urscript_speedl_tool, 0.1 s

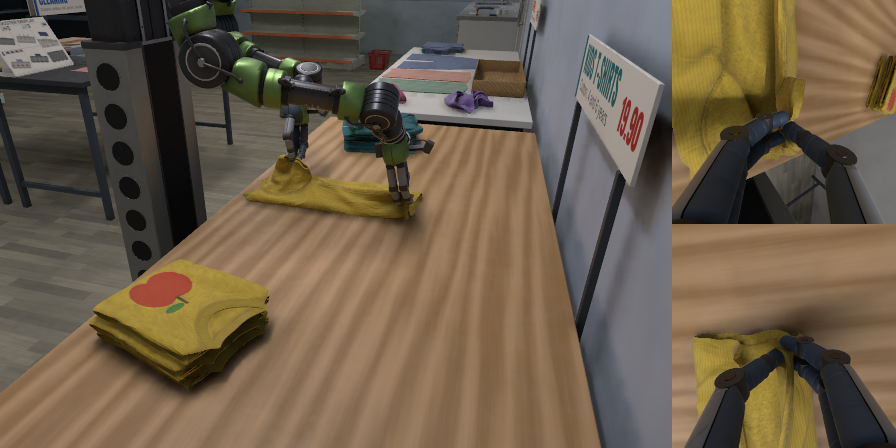R 157 455 1039, 21 97 -7, -30 0 -95, 0, tips 0 -3 144, 12 4 146, -12 5 148. L -102 402 1167, -4 83 -56, -32 -54 -78, 0, tips 0 7 145, 12 -3 147, -12 -4 146. Base. Camera 504, 0 45 89, 100 0 0

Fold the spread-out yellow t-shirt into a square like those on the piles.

speedl(in_tool([-0.007, -0.034, 0.035, -0.35, 0.09, -0.07]), a=5) # right
rq_move(255) # right
set_thumb([0.000, 0.000, 0.000]) # right
set_index([0.000, 0.000, 0.000]) # right
set_middle([0.000, 0.000, 0.000]) # right
speedl(in_tool([-0.015, -0.120, 0.028, -0.32, -0.01, -0.03]), a=5) # left
rq_move(255) # left
set_thumb([0.000, 0.000, 0.000]) # left
set_index([0.000, 0.000, 0.000]) # left
set_middle([0.000, 0.000, 0.000]) # left
set_base([0.000, 0.000, 0.00])
